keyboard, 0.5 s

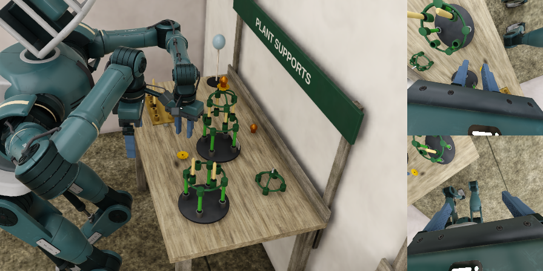R -142 680 829, 0 100 0, -1 0 -100, 110. L -28 855 1077, 0 100 0, -88 0 47, 29. Base. Camera 1740, 2 63 78, 100 -4 0

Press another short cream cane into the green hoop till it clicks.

L> a33 f20 w108
